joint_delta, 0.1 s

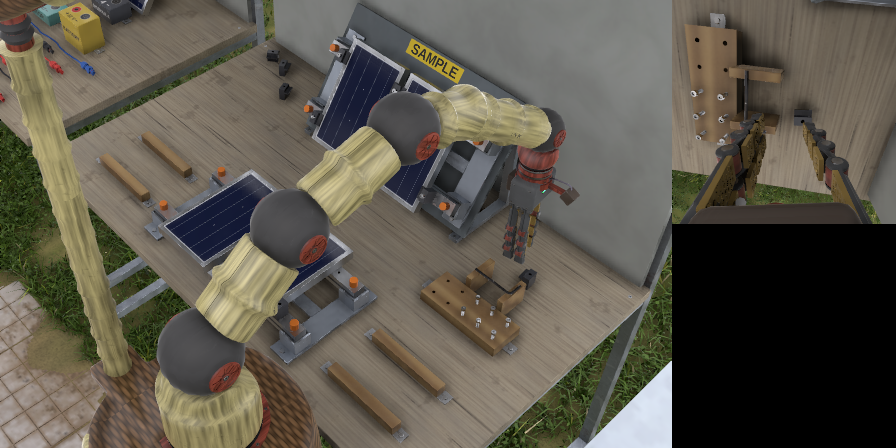R joints 2 50 13 63 -6 60 -98, 765 -45 130, -8 -9 -99, 98 16 -10, 44. Torso joints 319. Base. Camera -321 -697 1475, 46 51 -73, 75 -67 0

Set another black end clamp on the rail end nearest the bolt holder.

R508564484437493511489500 B500500500
